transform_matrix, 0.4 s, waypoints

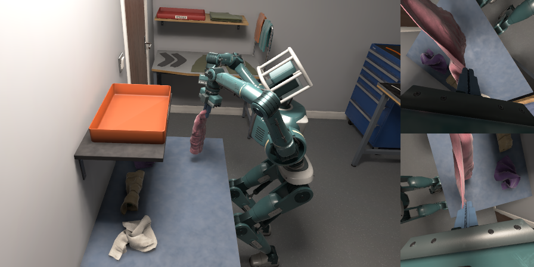R 398 -130 317, 13 35 -93, 99 -4 12, 2. L 405 53 326, 15 -1 -99, -57 81 -10, 2. Base. Camera 494 1252 1028, -5 -83 -56, -100 2 6
right matrix: -0.002 0.991 0.132 0.398 0.937 -0.044 0.348 -0.130 0.351 0.124 -0.928 0.317; gripper: 0.002
left matrix: -0.806 -0.573 0.152 0.405 -0.581 0.814 -0.011 0.053 -0.117 -0.097 -0.988 0.326; gripper: 0.002
base: 0.000 0.000 0.000

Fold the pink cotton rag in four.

right matrix: 0.004 0.990 0.138 0.399 0.936 -0.052 0.348 -0.129 0.352 0.128 -0.927 0.317; gripper: 0.000
left matrix: -0.808 -0.570 0.151 0.405 -0.576 0.818 0.007 0.054 -0.127 -0.081 -0.989 0.325; gripper: 0.000
